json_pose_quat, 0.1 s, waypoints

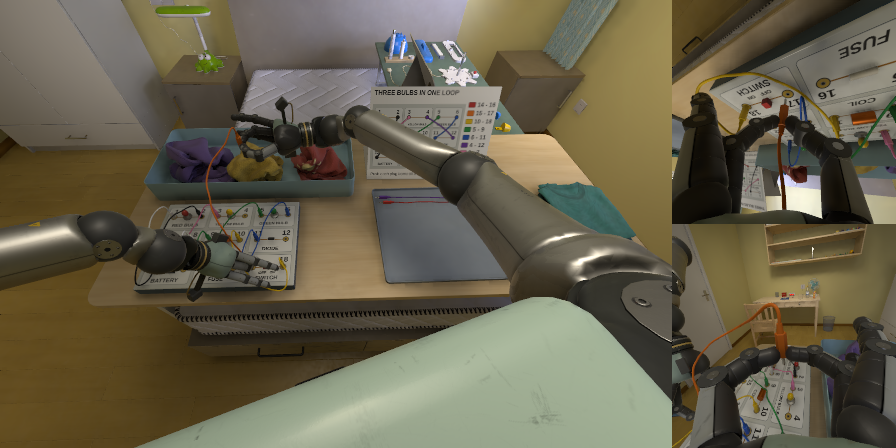R 694 31 286, 7 100 1, 100 -7 -1, 5, tips 0 -13 129, 23 82 143, 0 9 130, -23 82 143. L 494 99 92, 28 -39 -88, 76 65 -5, 4, tips 0 10 144, 23 -86 142, 0 -12 146, -23 -87 142. Base. Head -19 54. Camera 125 -23 686, 55 -19 -81, -32 -95 0
{"right": {"position": [0.694, 0.031, 0.286], "rotation": [0.485, -0.518, -0.479, -0.518], "gripper": 0.005, "thumb": [0.000, -0.013, 0.129], "index": [0.023, 0.082, 0.143], "middle": [0.000, 0.009, 0.130], "ring": [-0.023, 0.082, 0.143]}, "left": {"position": [0.494, 0.099, 0.092], "rotation": [0.212, 0.397, 0.884, -0.124], "gripper": 0.004, "thumb": [0.000, 0.010, 0.144], "index": [0.023, -0.086, 0.142], "middle": [0.000, -0.012, 0.146], "ring": [-0.023, -0.087, 0.142]}, "base": [0.000, 0.000, 0.000], "head": [-0.323, 0.944]}

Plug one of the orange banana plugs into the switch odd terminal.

{"right": {"rotation": [0.482, -0.517, -0.481, -0.519], "gripper": 0.000, "thumb": [0.000, -0.010, 0.127], "index": [0.023, 0.083, 0.142], "middle": [0.000, 0.004, 0.127]}, "left": {"position": [0.498, 0.100, 0.083], "rotation": [0.209, 0.394, 0.884, -0.138], "gripper": 0.000, "thumb": [0.000, -0.011, 0.132], "index": [0.023, -0.090, 0.139], "middle": [0.000, 0.022, 0.125]}, "base": [0.000, -0.001, 0.001], "head": [-0.321, 0.944]}
